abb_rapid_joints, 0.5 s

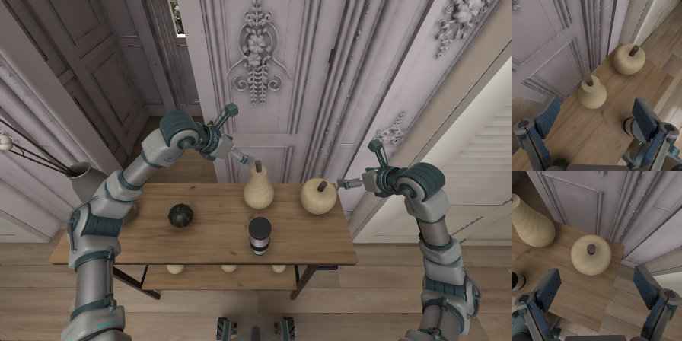R joints 52 49 -11 119 -118 100 13, 536 -309 776, 65 22 -73, 37 -93 6, 96. L joints 90 30 -52 100 -101 83 13, 571 43 859, 46 -53 -71, -78 -63 -3, 96. Torso joints 306. Base. Head 0 49. Camera 112 -2 1306, 65 0 -76, 0 -100 0
T_ROB_R: MoveAbsJ [51.8,48.6,-11.0,118.7,-117.5,99.8,13.2], vmax, fine, tool0;
T_ROB_R: g_MoveTo 96.0;
T_ROB_L: MoveAbsJ [89.9,30.5,-51.6,99.6,-101.3,83.3,12.9], vmax, fine, tool0;
T_ROB_L: g_MoveTo 96.0;
Set_torso [306.3];
Set_base [0.0,0.0,0.0];
Set_head [0.0,49.4];

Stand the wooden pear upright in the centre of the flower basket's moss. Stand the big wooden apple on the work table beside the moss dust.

T_ROB_R: MoveAbsJ [64.4,44.8,-34.4,104.7,-118.5,99.6,21.4], vmax, fine, tool0;
T_ROB_L: MoveAbsJ [89.2,23.0,-59.3,89.3,-108.2,84.5,17.9], vmax, fine, tool0;
Set_base [-0.1,0.0,0.0];
